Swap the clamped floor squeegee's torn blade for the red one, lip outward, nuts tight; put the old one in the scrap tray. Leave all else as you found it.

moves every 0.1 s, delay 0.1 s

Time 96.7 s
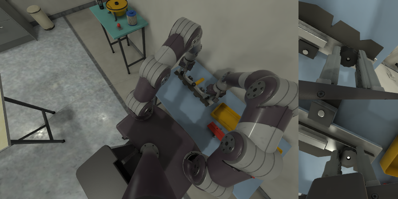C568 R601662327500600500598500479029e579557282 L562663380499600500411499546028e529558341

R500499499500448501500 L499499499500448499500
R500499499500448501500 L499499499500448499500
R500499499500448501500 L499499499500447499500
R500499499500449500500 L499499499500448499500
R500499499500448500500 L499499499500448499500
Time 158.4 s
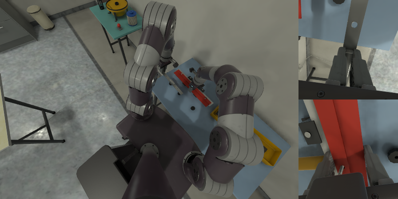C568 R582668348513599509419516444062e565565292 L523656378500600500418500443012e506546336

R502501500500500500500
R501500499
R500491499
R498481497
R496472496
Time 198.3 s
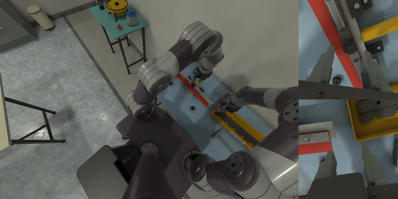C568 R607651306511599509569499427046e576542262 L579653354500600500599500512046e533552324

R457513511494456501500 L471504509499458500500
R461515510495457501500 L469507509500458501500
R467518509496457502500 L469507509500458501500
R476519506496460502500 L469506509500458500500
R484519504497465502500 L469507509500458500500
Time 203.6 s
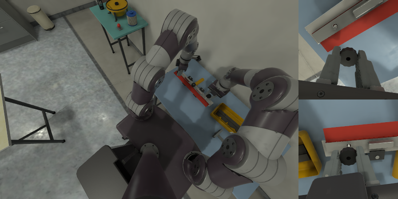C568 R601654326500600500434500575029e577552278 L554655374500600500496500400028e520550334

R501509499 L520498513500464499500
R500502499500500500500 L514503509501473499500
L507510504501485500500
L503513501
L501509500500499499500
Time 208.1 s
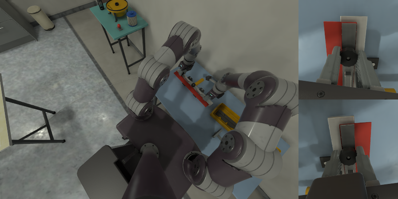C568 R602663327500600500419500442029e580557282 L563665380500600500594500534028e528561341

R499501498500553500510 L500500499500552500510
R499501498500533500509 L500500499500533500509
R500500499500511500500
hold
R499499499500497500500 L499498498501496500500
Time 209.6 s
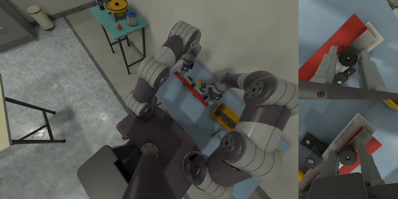C568 R601664327500600500504500400038e579558282 L562665380500600500524500597037e528561340

R500499499500449500500 L499499499500448500500
R500499499500448500500 L499499499500447500500
R499499499500448500500 L500499499500448500500
R499499499501448500500 L500499499500449500500
R500499499501448500500 L500499499500448499500
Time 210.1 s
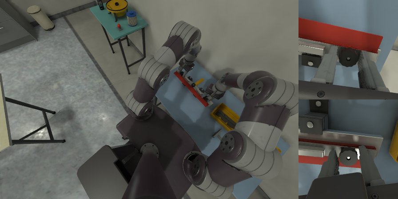C568 R601664327500600500585500448038e579558282 L562665380499600500432500573037e528561340

R500499499500449500500 L499499499500448499500
R500499499500448500500 L499499499500448500500
R500499499500448500500 L500499499500448500500
R500500499500449500500 L500499498500449500500
R499500499500449500500 L500499498500449500500
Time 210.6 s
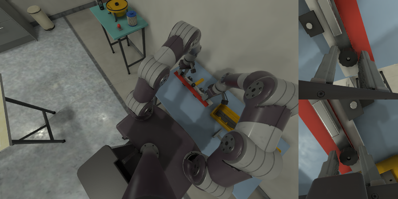C568 R601664327500600500591500542038e579558282 L562665380500600500401500484037e528561340

R499499499500448500500 L500499499500448499500
R500499499500447500500 L500499499500447499500
R500499499500448501500 L499499499500448500500
R500499498500452501500 L499499499500452500500
R500499499501470500500 L500499499500470500500
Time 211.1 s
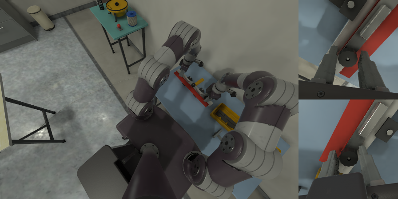C568 R601664327500600500516500599038e579558282 L562665380500600500458500409037e528561340

hold
hold
R499499499500500500481 L500499499500500500481
hold
hold
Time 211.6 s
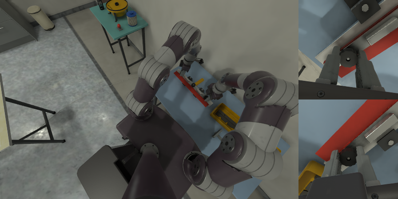C568 R601664327500600500499500600029e579558282 L562665380500600500474500403029e528561341

hold
R500499498500504500500 L499499499500504500500
R500499498500522500500 L499499499500522500500
R500499498500541500500 L499499499500541500500
R500499498499551500500 L499499499500551500500
R500499498499552500500 L499499499500552500500
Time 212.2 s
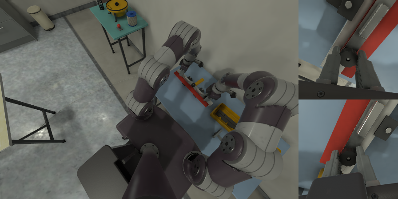C568 R601664327500600500539500592029e579558282 L562665379500600500437500422029e528561340

R500499498499552500500 L499499499500552500500
R500499498499553500500 L500499499500552500500
R499499498499552500500 L500499499500552500500
R499499498499552500500 L500499499500552500500
R499499497499552500500 L500499499500552500500
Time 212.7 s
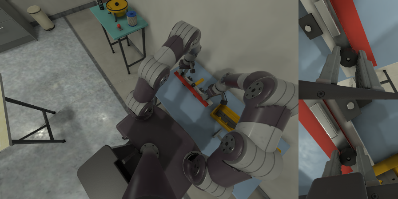C568 R601664327500600501596500528029e579558282 L562665379500600500400500499029e528561340

R499499497499552500500 L500499499500552500500
R499499497499553500500 L500499499500552500500
R499499498499553500500 L500499499500552500500
R499499498499552500500 L500499499500552500500
R499499498499552500500 L500499499500552500500
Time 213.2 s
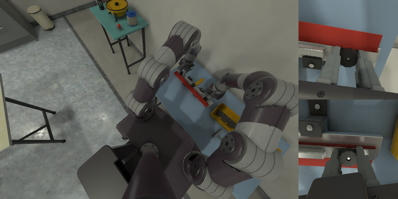C568 R601664327500600500570500429029e579558282 L562665380500600500452500588029e528561340

R498499498499552500500 L500499499500552500500
R498499498499552500500 L500499499500552500500
R498499498499552500500 L500499499500552500500
R498499498499552500500 L501499498500551500500
R498499498499553500500 L500499498500552500500
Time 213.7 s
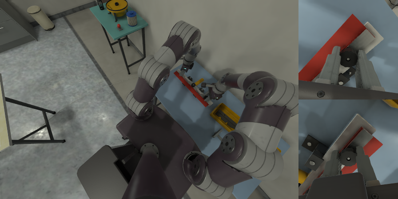C568 R601664327500600501479501402029e579558282 L562665380500600500546500589029e528561341

R498499498499552501500 L500499498500552500500
R498499498500551501500 L500499498500552500500
R498499499500552500500 L500499498500552500500
R499499499499552500500 L500499498500552500500
R499499499500549500500 L500499498500548500500
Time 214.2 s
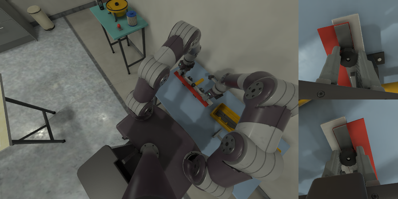C568 R601664326500600500407500463029e579558282 L562665380500600500599500511029e528561340

R499499499500530500500 L500499498500530500500
R499499499500510501500 L500499498500511500500
hold
hold
R499499499500500500510 L500499498500499500510
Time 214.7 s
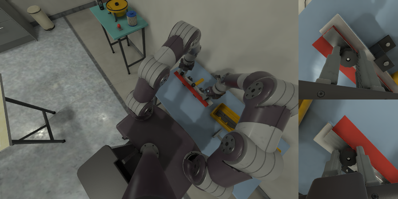C568 R601664327500600500400500499029e579558282 L562665380500600500596500474029e528561341

R499499499500500500508 L500499498500499500509
hold
hold
R500500499500496501500 L499499499500496500500
R500500499500478501500 L499499499500478500500
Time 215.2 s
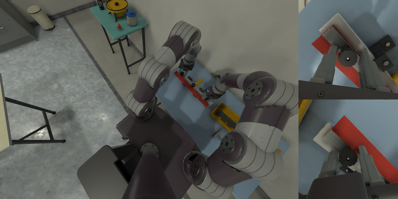C568 R601664327500600500400500498037e579558282 L562665380500600500597500475039e528561341

R500499499500458500500 L500499499500458500500
R499499498501448500500 L500499499500448500500
R499499498501447500500 L500499499500447500500
R500499499500447500500 L499499499500446500500
R500499500500447500500 L500499499500447500500
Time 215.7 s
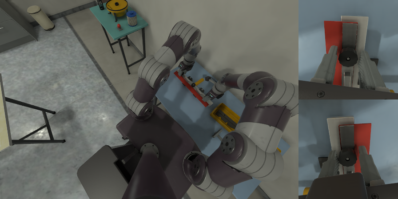C568 R601664326500600500434500425037e579558282 L562665380500600500584500554038e528561341

R500499499500447501500 L500499499500448500500
R499499498500446501500 L500499499500447500500
R499499499500447500500 L499498499500447500500
R500499499500447500500 L499498499500447500500
R500499499500447500500 L499499499500447500500
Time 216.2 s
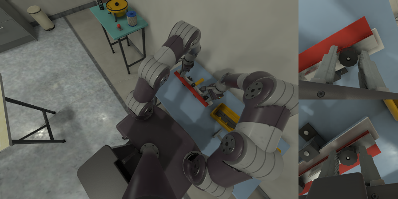C568 R601664327500600500528500404037e579558282 L562665380500600500500500600038e528561341

R500499499500447501500 L500500499500446500500
R500500499500448501500 L500499499500447500500
R500500499501447500500 L500499499500447500500
R499499499501447500500 L500499498500447500500
R499499499500446500500 L500499498500447500500
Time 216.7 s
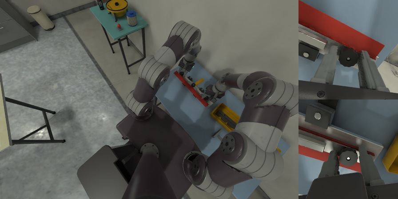C568 R601664327500600500596500472037e579558282 L562665380500600500415500553038e528561341

R500499499500447500500 L499499499500447499500
R500499499500448500500 L499499499500447499500
R500499499500447500500 L500499499500447500500
R499499499500446500500 L500499499500447500500
R500499499501447500500 L500499499500447500500
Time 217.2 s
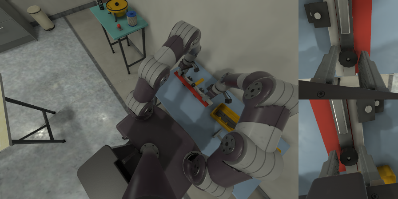C568 R601664327500600500575500566037e579558282 L562665380500600500410500457038e528561341

R500499499501447501500 L499499499500446500500
R500499498500447500500 L499499499500447500500
R500499499500446500500 L500499499500447500500
R499499499500447500500 L500498499500447500500
R499499499501451500500 L500499499500451500500
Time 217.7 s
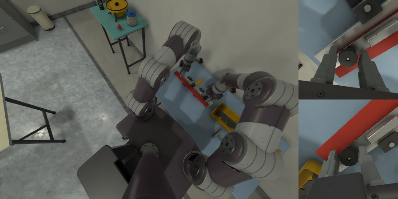C568 R601664327500600500484500599037e579558282 L562665380500600499489499401038e528561341

R500499499501469500500 L500499499501469500500
R500499499500489500500 L500499499501489500500
hold
R500499499500501500481 L499499499500500500481
hold
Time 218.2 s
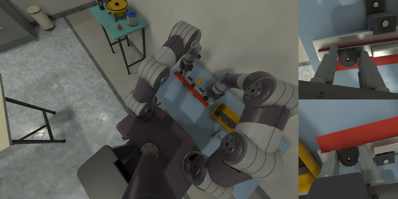C568 R601664327500600500449500586037e579558282 L562665380500600500526500404038e528561341

hold
R500499499500500500500
R500499499500503500500 L499499498500504500500
R500499499500522500500 L499499498500523500500
R500499499500543500500 L499499498500543500500
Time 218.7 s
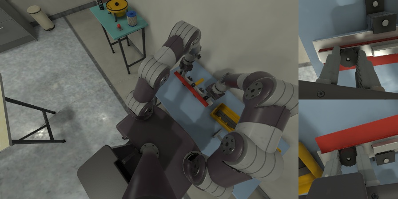C568 R601664327500600500455500589029e579558282 L562665380500600500520500402028e528561341

R500499498500551500500 L499499499500551500500
R500499498500553500500 L499499499500554500500
R500499498500554500500 L499499499500554500500
R500499498499553500500 L499499499500553500500
R500499498499553500500 L500499499500554500500
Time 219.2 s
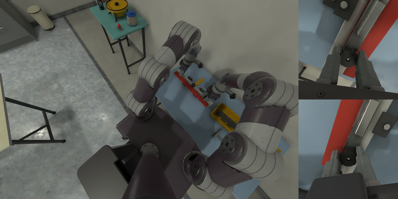C568 R601664327500600500539500592029e579558282 L562665379500600500438500421028e528561340

R500499498499553500500 L500499499500554500500
R500499498499552500500 L500499499500553500500
R499499498499553500500 L500499499500554500500
R499499497499554500500 L500499499500554500500
R499499497499553500500 L500499499500553500500
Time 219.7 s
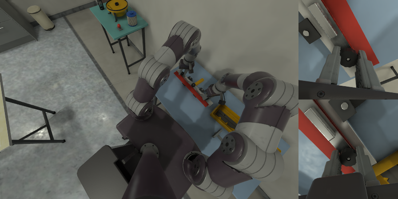C568 R601664327500600501600500507029e579558282 L562665379500600500402500521028e528561341

R499499497499553500500 L500499499501552500500
R499499497499553500500 L500499499501553500500
R499499497499554500500 L500499499501554500500
R499499498499554500500 L500499499501554500500
R498499498499553500500 L500499499501553500500
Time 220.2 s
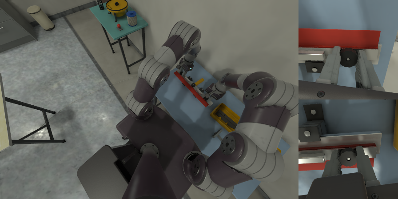C568 R601664327500600501559500419029e579558281 L562665379500600500465500594028e528561340

R498499498499553501500 L500499499501553500500
R498499498499553501500 L500499499501554500500
R498499498499554500500 L500499499501554500500
R498499498499554500500 L500499498501554500500
R498499498499553500500 L500499498501553499500
